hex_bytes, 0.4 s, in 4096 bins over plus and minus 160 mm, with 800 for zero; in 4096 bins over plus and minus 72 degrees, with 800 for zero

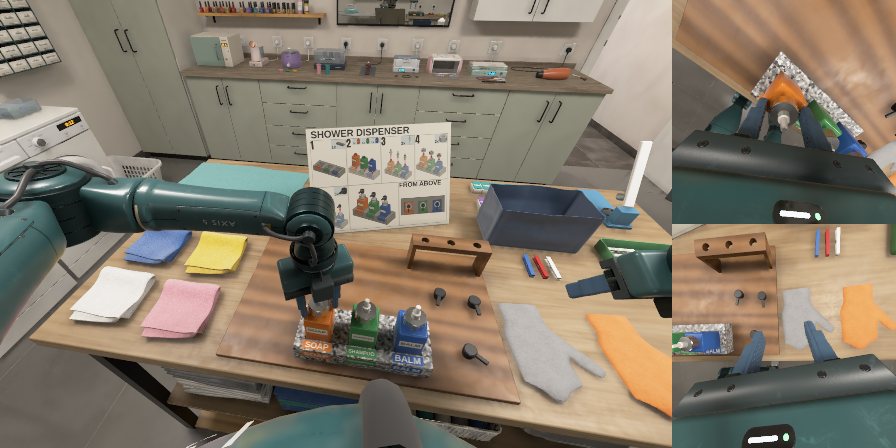R 381 338 239, 1 90 43, 100 -2 2, 55. L -31 442 280, 1 100 1, 95 -1 32, 46. Base. Camera 580, 0 66 75, 100 0 0

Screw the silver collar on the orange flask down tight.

8008008008008008007F68008008008008007F8C28800800800
